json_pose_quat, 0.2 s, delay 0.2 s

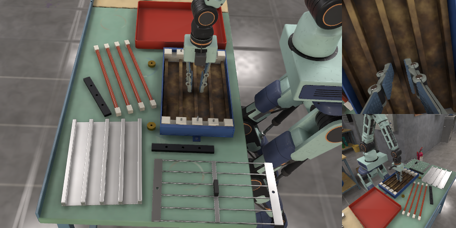R 378 52 29, -1 0 -100, -100 0 1, 25. Base. Camera 476 982 941, -2 -66 -75, -100 -2 4
{"arm": {"position": [0.378, 0.052, 0.029], "rotation": [0.001, 0.708, -0.706, -0.003], "gripper": 0.025}, "base": [0.000, 0.000, 0.000]}

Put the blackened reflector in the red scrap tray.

{"arm": {"position": [0.378, 0.052, 0.028], "rotation": [0.000, 0.708, -0.706, -0.002], "gripper": 0.000}}
